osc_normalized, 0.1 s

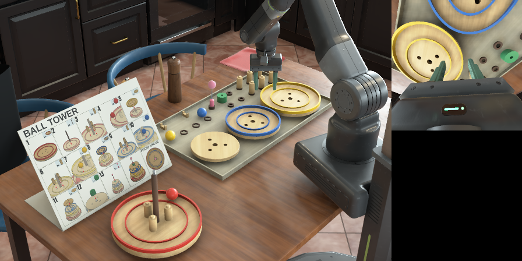R 552 -13 82, -3 -3 -100, 52 86 -4, 54. Base. Camera -1067 1063 1152, 75 -37 -55, -44 -90 -1

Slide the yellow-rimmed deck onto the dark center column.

[0.012, -0.014, -0.015, 0.003, -0.002, 0.006, 0.01, 0.000, 0.000, 0.000]
